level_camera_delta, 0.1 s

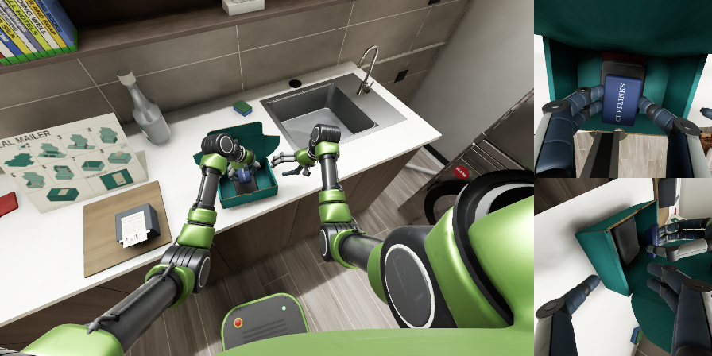R 53 730 524, -82 57 0, -57 -82 1, 66, tips 0 -42 146, 12 42 147, -12 41 147. L -90 729 497, -4 99 13, 95 0 30, 43, tips 0 27 145, 12 -32 147, -12 -34 146. Base. Camera 1742, 0 84 55, 100 0 0

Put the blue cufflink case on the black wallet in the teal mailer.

R500500500500500500499t500499500i500500500m500499500 L500513500500500500485t500487497i500520495m500503500 B500500500
